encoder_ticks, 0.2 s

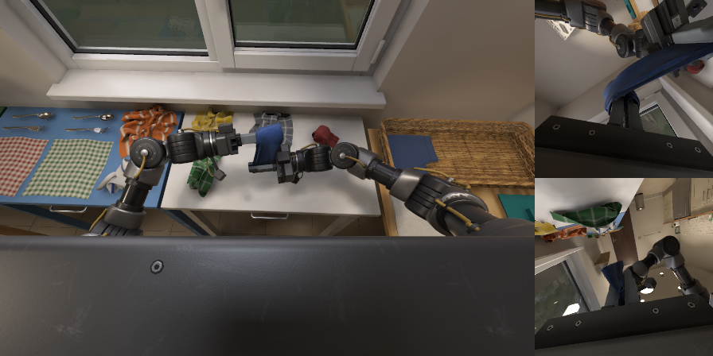R joints 35 24 -66 83 -34 31 28, 431 46 955, -10 99 -5, -99 -10 0, 4. L joints 15 17 -17 107 -59 6 76, 459 8 1074, 18 -98 0, 72 13 -68, 4. Torso joints 864. Base. Head 0 64. Camera 112 0 1538, 44 0 -90, 0 -100 0
2446,2325,1301,2994,1666,2401,2363,4,2220,2246,1852,3268,1372,2116,2917,4,864,0,0,2048,2049,2779

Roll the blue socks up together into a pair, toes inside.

2445,2323,1300,2987,1668,2409,2359,5,2215,2243,1862,3273,1364,2106,3014,5,864,0,0,2048,2049,2778
